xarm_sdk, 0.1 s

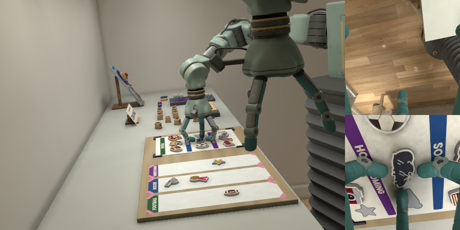R 383 -457 833, 0 0 -100, 51 -86 0, 42, tips 0 -29 132, 25 14 132, -25 14 132. L 530 273 1057, 0 0 -100, 0 -100 0, 142, tips 0 82 147, 71 -41 147, -71 -41 147. Base. Camera 893 867 1251, -29 -93 -22, -94 32 -11
right.set_servo_cartesian([383.4, -457.0, 832.7, -180.0, 0.1, 30.7])
right.set_gripper_position(252)
right.move_thumb(0.0, -29.2, 132.2)
right.move_index(25.3, 14.3, 131.7)
right.move_middle(-25.3, 14.3, 132.3)
left.set_servo_cartesian([530.3, 273.4, 1057.1, -180.0, 0.1, 0.0])
left.set_gripper_position(850)
left.move_thumb(0.0, 82.0, 146.6)
left.move_index(71.1, -41.1, 146.5)
left.move_middle(-71.1, -41.1, 146.5)
base.move(0.0, 0.0, 0.0)

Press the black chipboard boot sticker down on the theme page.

right.set_servo_cartesian([383.5, -457.4, 843.0, -180.0, 0.1, 30.7])
right.move_thumb(0.0, -29.4, 132.2)
right.move_index(25.2, 14.1, 131.8)
right.move_middle(-25.2, 14.1, 132.4)
left.set_servo_cartesian([530.3, 273.4, 1057.2, -180.1, 0.1, 0.0])
